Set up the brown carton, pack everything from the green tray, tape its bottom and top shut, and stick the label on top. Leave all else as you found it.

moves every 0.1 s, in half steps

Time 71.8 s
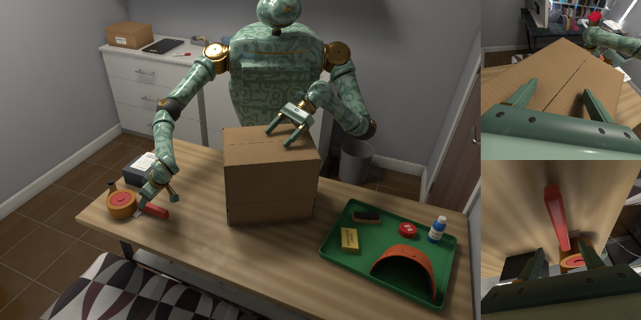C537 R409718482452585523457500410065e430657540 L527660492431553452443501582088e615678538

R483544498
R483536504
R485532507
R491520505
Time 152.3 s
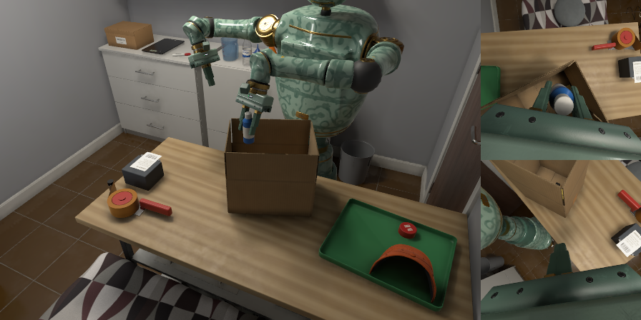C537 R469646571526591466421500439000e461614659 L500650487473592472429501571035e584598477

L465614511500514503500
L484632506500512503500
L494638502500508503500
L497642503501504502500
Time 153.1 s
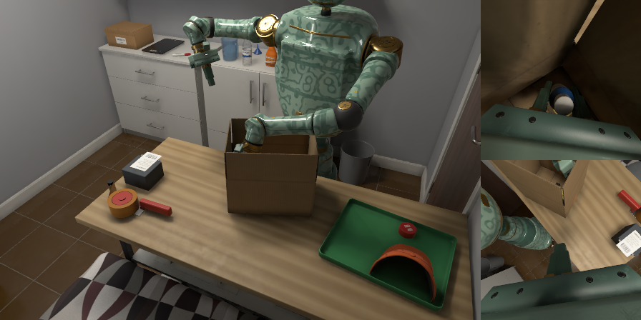C537 R469646571526591466421500439000e461614659 L496707488471592475435500576035e579633484

L503586500
L503560500500500500512
L503532500500500500500
hold
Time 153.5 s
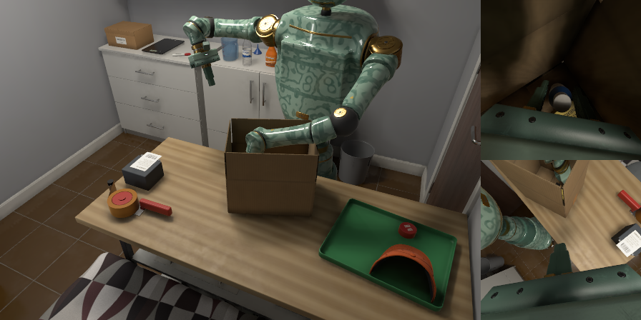C537 R469646571526591466421500439000e461614659 L496718488470592475435500576047e579641489

hold
hold
hold
L503478500
L503450500e502468480
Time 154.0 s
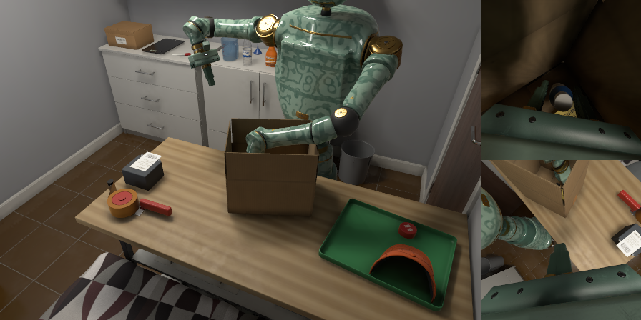C537 R469646571526591466421500439000e461614659 L497716488470592475435500576047e579641488

L500412500
L502382499
L504364499
L506360498500502497500
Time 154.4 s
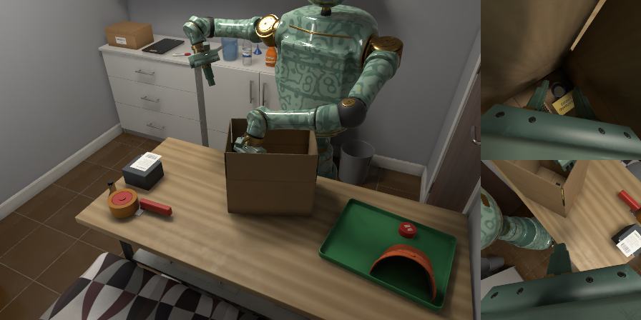C537 R469646571526591466421500439000e461614659 L497693488470592474435500576047e581628481

L507362499500506497500
L513368497499510498500
L529382491502518499500
L550404485500530497506
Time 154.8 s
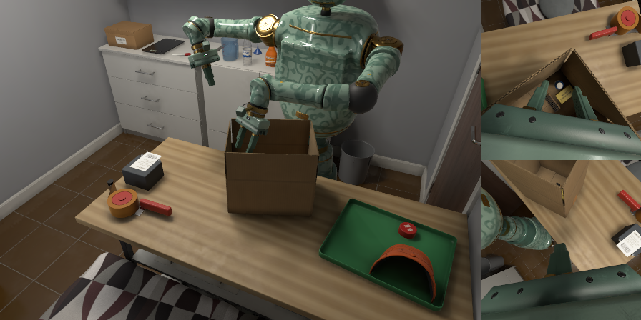C537 R469646571526591466421500439000e461614659 L500665487468592477441500581047e586612476

L577434478500546497500
L602460473502558496510
L619478469502566496500
L628488467502570496505
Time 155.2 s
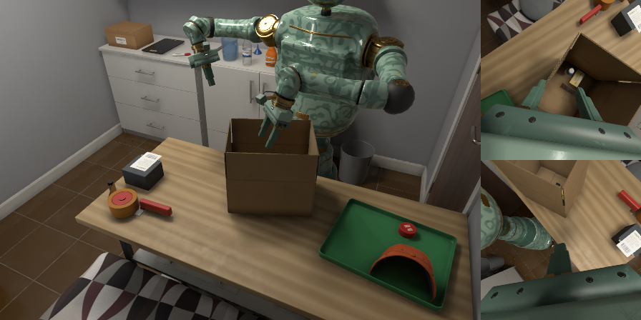C537 R469646571526591466421500439000e461614659 L520655482463593491478501597058e609610467

L633494466501574494500
L634498464501574494505
L633504463502570496500
L630514463500568497500
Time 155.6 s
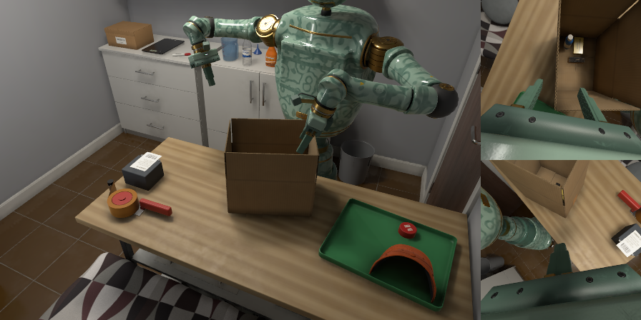C537 R469646571526591466421500439000e461614659 L548654474466594510530501595068e638614468

L627526465499564496500
L627536465499560496500
L624548465500558497500
L621558465500554497500
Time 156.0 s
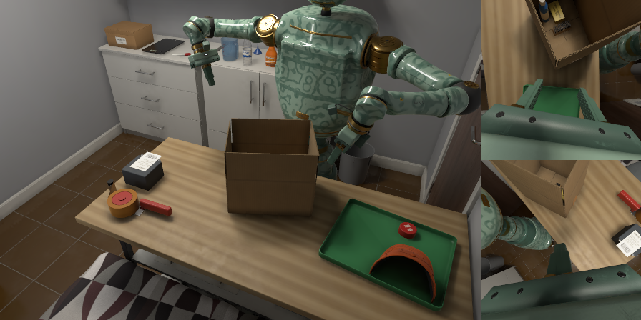C537 R469646571526591466421500439000e461614659 L575661466475594523569501572068e658615475

L618566464499550498500
L618572464496548498500
L617574466496548498500
L614572465497548497500
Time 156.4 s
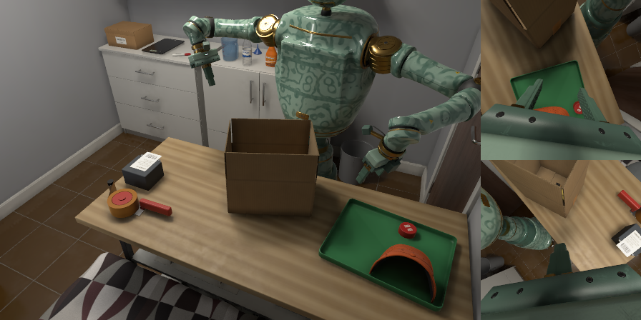C537 R469646571526591466421500439000e461614659 L600676459486595528591501542068e669616482

L616574464499548498500
L617574463497548500500
L611570465496546498500
L604566469496544498500
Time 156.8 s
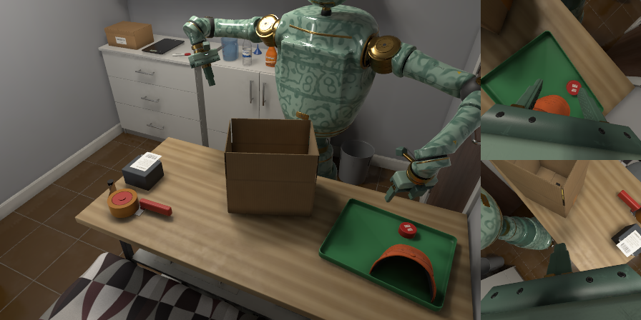C537 R469646571526591466421500439000e461614659 L625692451497595531600501509068e673616485

L579550476496534498500
L550530482497522500500
L522512492
L506504498499504498500
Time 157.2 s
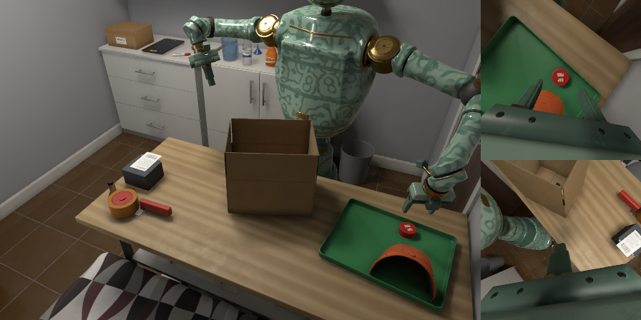C537 R469646571526591466421500439000e461614659 L637700447502595530600501491068e673617485

hold
hold
hold
hold
hold
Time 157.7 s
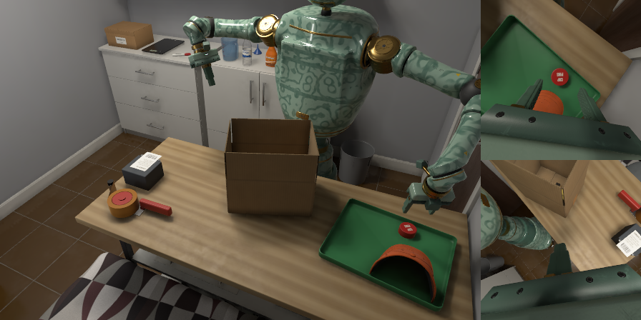C537 R469646571526591466421500439000e461614659 L637700447503596529600500490068e673618485

Le497492497
hold
Le498484494
hold
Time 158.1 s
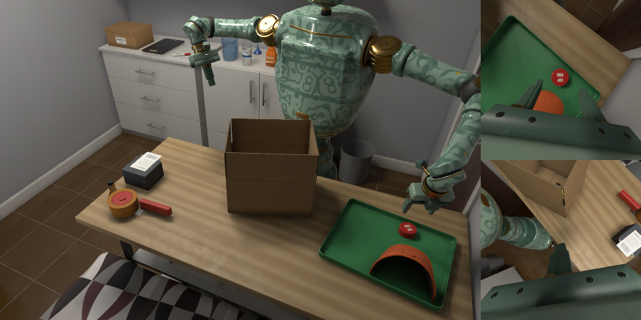C537 R469646571526591466421500439000e461614659 L637700447503596529600500491068e672616484

Le499484496
L503498500
hold
Le496488495
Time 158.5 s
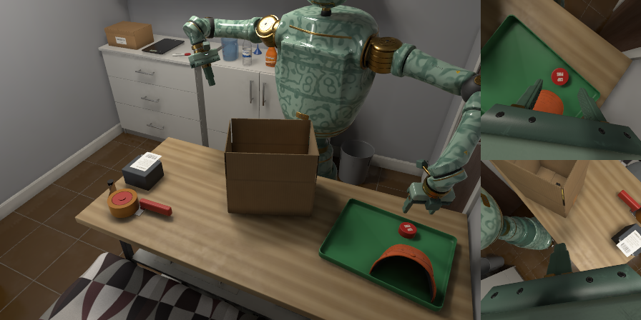C537 R469646571526591466421500439000e461614659 L637700447503596530600500491068e672614484

hold
hold
hold
hold
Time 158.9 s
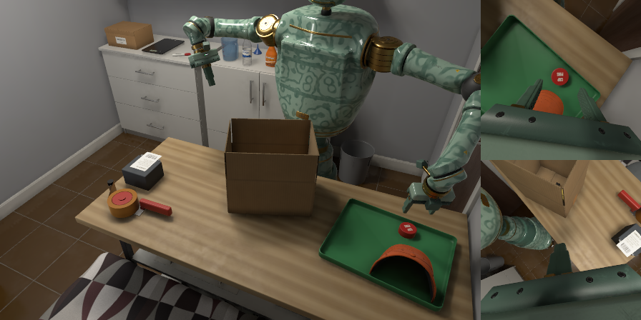C537 R469646571526591466421500439000e461614659 L637700447503596529600500491068e671612483

L504518505
L505542509
L504570515
L507590518e471518480
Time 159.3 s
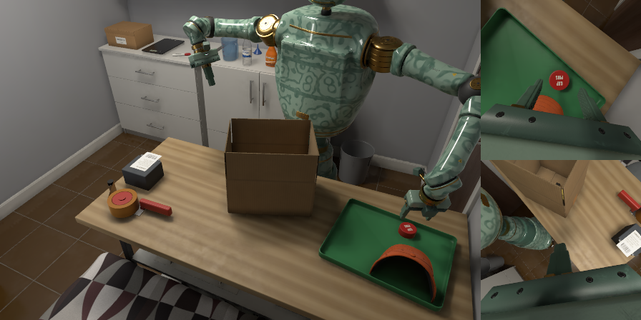C537 R469646571526591466421500439000e461614659 L638711450503595530600500491068e669615482

L506588516e469526481
L504570507
L502556506
L500542503
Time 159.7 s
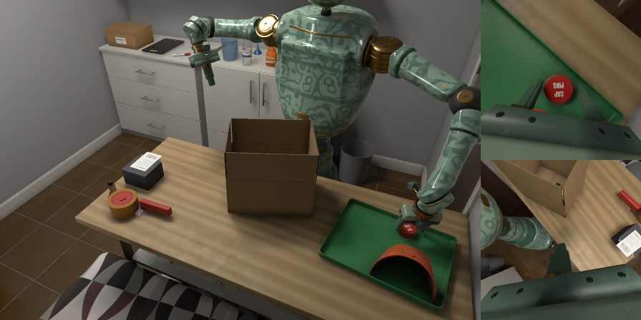C537 R469646571526591466421500439000e461614659 L638726451503595530600500491068e662620478

L500524500
L500508500
hold
L501498502500500500482
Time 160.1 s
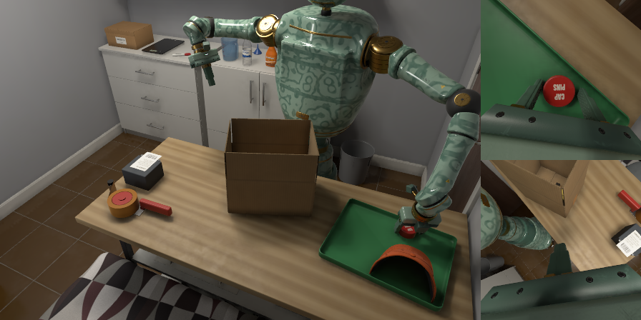C537 R469646571526591466421500439000e461614659 L638728451503595530600500491068e661622477

hold
L500500500
hold
L500500500
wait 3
L500484500
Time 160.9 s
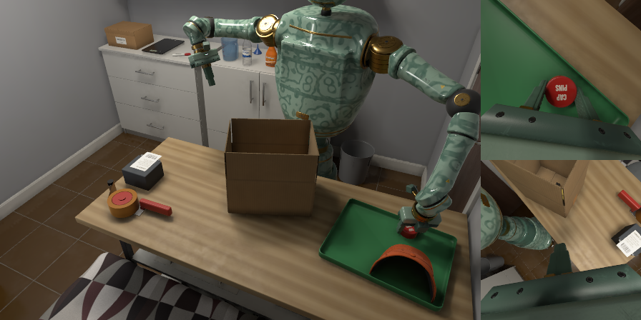C537 R469646571526591466421500439000e461614659 L638728451503595530600500491053e661622477

L500466500
L495438504
L486416509
L464406519500498500500
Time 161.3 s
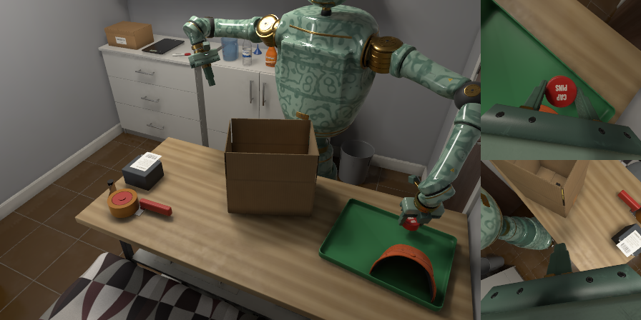C537 R469646571526591466421500439000e461614659 L637716452503596529600500491053e667617481

L441408533500496500500
L424408542
L417408548503496500500
L414410550503494500500
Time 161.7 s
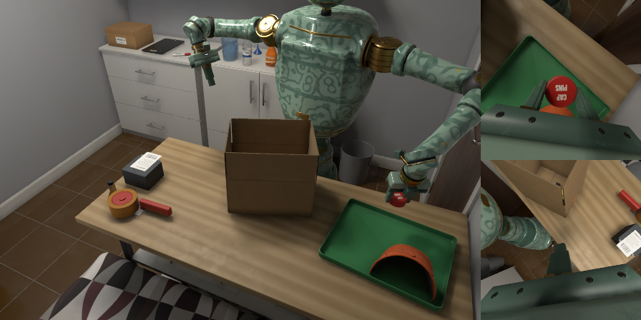C537 R469646571526591466421500439000e461614659 L623696460502596529600500493053e672612484

L411410550
L411408550502496499500
L413408551503496500500
L414408550503496500500e460474471
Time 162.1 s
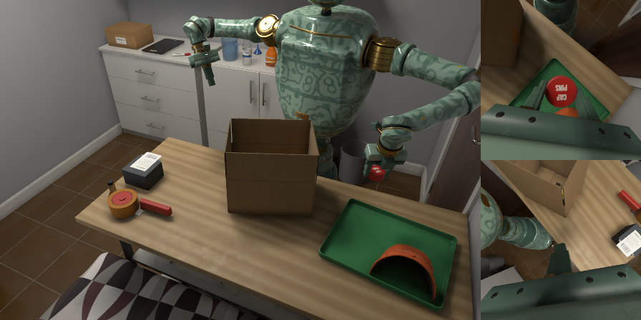C537 R469646571526591466421500439000e461614659 L604677470501596529600500496053e669609481

L411410550503496500500e448464465
L410416551500496500500e435460463
L408426552500496500500e428460466
L404438553503496500500
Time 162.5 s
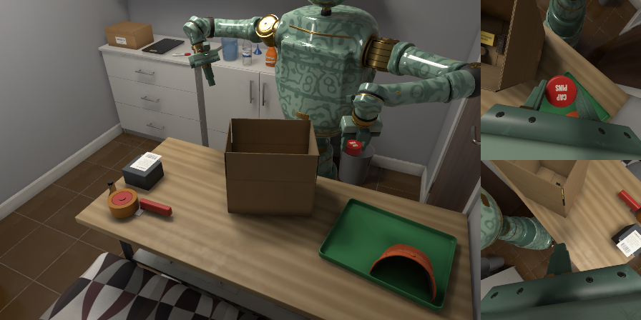C537 R469646571526591466421500439000e461614659 L585659481500596528600500499053e656601474

L401450556503496500500
L395464558501494502500
L392476561
L387490565500496500500e380474487
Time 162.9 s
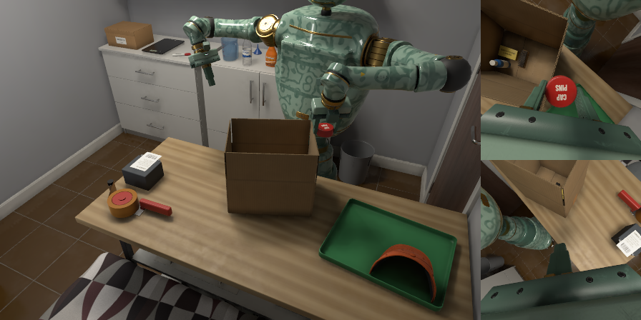C537 R469646571526591466421500439000e461614659 L563651493500596529600500502053e634594468

L384498564500494500500e375480497
L382502564e371486508
L380504565501496502500e372494518
L380504565500494503500e375498528
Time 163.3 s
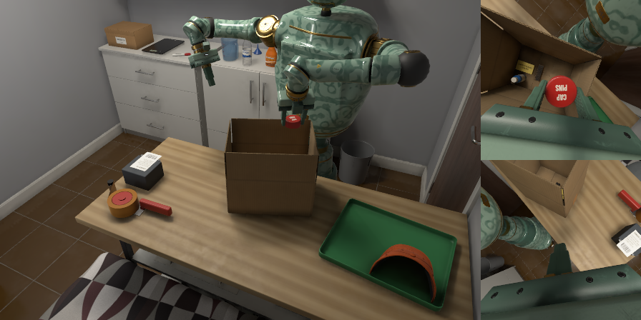C537 R469646571526591466421500439000e461614659 L538651507500596529600498505053e606590470

L383508566e381498538
L393520559500496503500
L406534552500496503500
L431566539501496504500
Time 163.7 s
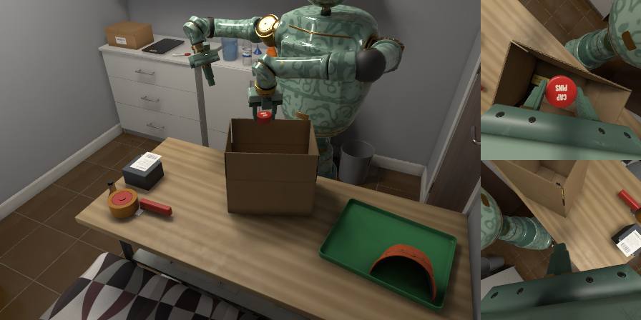C537 R469646571526591466421500439000e461614659 L515655520499596529600499508053e583592479

L457596523
L478618511501498502500e472574510
L489628506e478578511
L495634504e488586510
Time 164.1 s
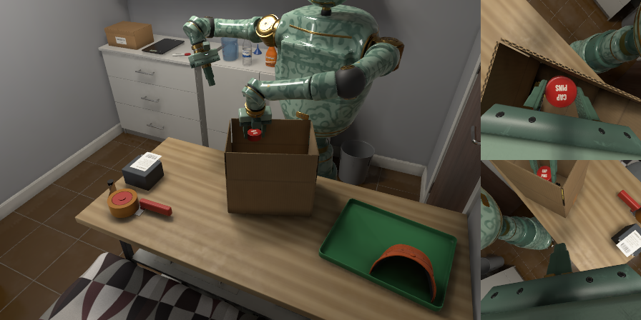C537 R469646571525591466421500439000e461614659 L509679523498596529599499510053e575607482

L498636501500500503500e490590513
L500634500e492588519
L500634500e493590526
L500622500e494582531
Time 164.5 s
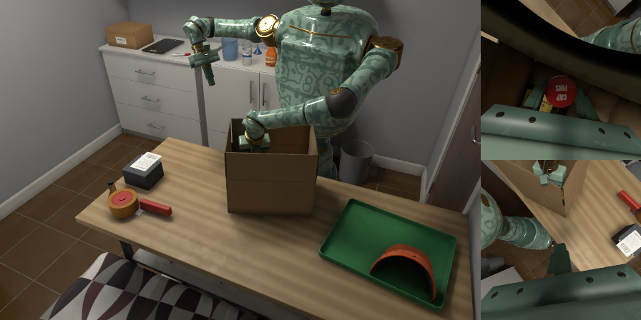C537 R469646571526591466421500439000e461614659 L508707523498595530599499510053e573626487

L500608500e496572532
L502582499e497554528
L503556500500500503512
L502530499
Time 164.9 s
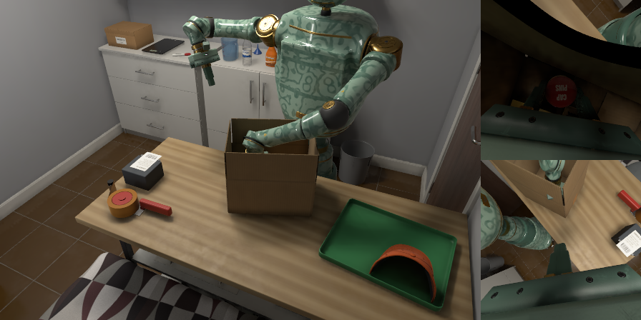C537 R469646571526591466421500439000e461614659 L508725523497595530599500511053e572638493

L500512500498500501500
L500502500
hold
hold
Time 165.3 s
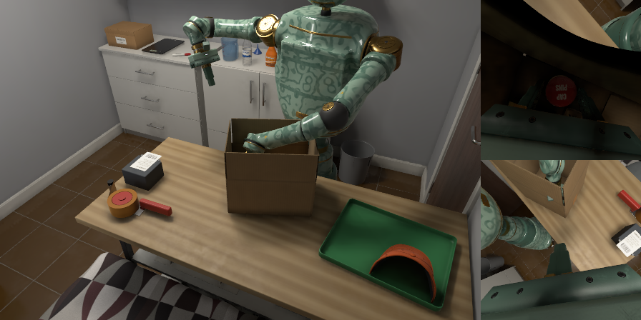C537 R469646571526591466421500439000e461614659 L508727523497596529599500511065e572639493

L502478499
L502452499
L502418499
L503390500
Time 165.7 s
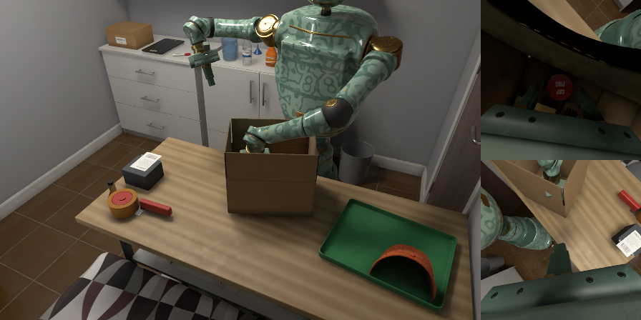C537 R469646571526591466421500439000e461614659 L509717523496596529599500511065e573633489

L501374502e504412468
L503370500502500499500
L504370499500496497500
L506370498500494497500
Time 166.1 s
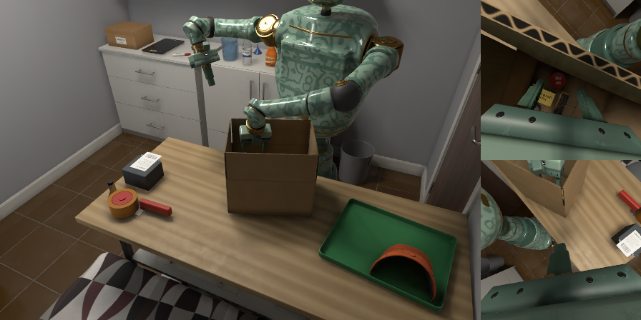C537 R469646571526591466421500439000e461614659 L509690523496596529599501512065e575614483

L508372494500492497500e515414487
L512376490502488499500e524414488
L527394480502478499500
L544414466500468497496
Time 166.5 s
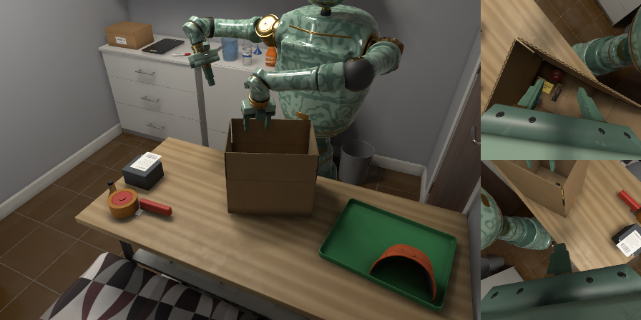C537 R469646571526591466421500439000e461614659 L512664521493596528598500522065e581596479

L567442450499454496500
L583466434497444497496
L595482427497436497500
L601490422499430496497e627468478
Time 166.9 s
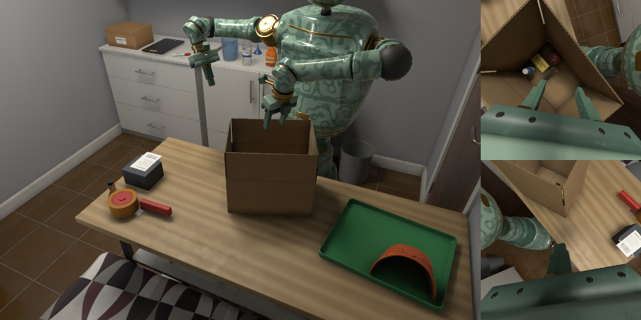C537 R469646571526591466421500439000e461614659 L528655507485596522582500557057e603586472

L604492419499428496500e629472490
L604494419499430496496e629480500
L606496418498428494500
L604500419498428494497
